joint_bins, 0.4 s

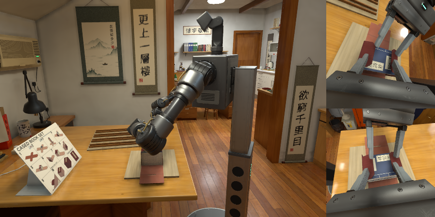R joints 58 10 -91 82 -44 2 27, 415 108 142, -21 68 -70, 86 47 19, 68. L joints 21 47 -47 112 -48 -15 59, 410 160 141, 21 -68 -71, -86 -47 20, 68. Torso joints 858. Base. Camera -242 1252 706, 44 -86 -25, -89 -45 -2

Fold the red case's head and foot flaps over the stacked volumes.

131 114 126 97 113 151 134 158 120 127 128 129 140 119 114 158 128 128 128 128
